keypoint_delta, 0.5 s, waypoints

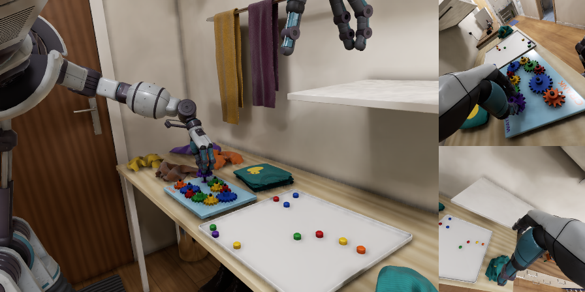R 183 -7 608, 0 100 0, 92 0 38, 119, tips 21 -14 152, 30 130 154, 6 130 155. L -100 435 1270, 1 100 -2, -60 2 80, 14, tips 22 -41 153, 33 -75 154, 9 -74 154. Camera 518, -2 26 96, 100 8 0

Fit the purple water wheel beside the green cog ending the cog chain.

R500500500t500500500i500500500 L500514500508499489492500510t500490497i499506498m499505498
